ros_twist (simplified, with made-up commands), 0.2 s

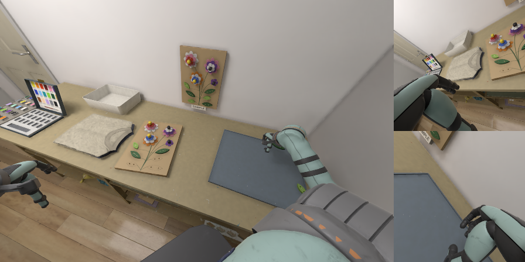R 298 -576 91, 0 0 -100, 77 -64 0, 22, tips 13 16 91, 14 63 92, 6 36 62. L 419 206 253, 0 0 -100, -100 0 0, 81, tips 13 10 103, 18 -89 104, 3 -90 105. Base. Head -30 40. Camera 113 -43 607, 60 -38 -70, -50 -87 5

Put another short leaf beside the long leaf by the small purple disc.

right_twist: {linear: {x: -0.041, y: -0.102, z: -0.012}, angular: {x: -0.04, y: -0.02, z: -0.69}}
right_gripper: {position: 0.022}
right_thumb: {thumb_x: 0.000, thumb_y: 0.000, thumb_z: 0.000}
right_index: {index_x: 0.000, index_y: 0.000, index_z: 0.000}
right_middle: {middle_x: 0.000, middle_y: 0.000, middle_z: 0.000}
left_twist: {linear: {x: 0.000, y: 0.000, z: 0.000}, angular: {x: 0.00, y: 0.00, z: 0.00}}
left_gripper: {position: 0.081}
left_thumb: {thumb_x: 0.000, thumb_y: 0.000, thumb_z: 0.000}
left_index: {index_x: 0.000, index_y: 0.000, index_z: 0.000}
left_middle: {middle_x: 0.000, middle_y: 0.000, middle_z: 0.000}
cmd_vel: {linear: {x: 0.000, y: 0.000}, angular: {z: 0.00}}
head: {pan: 0.00, tilt: 0.00}
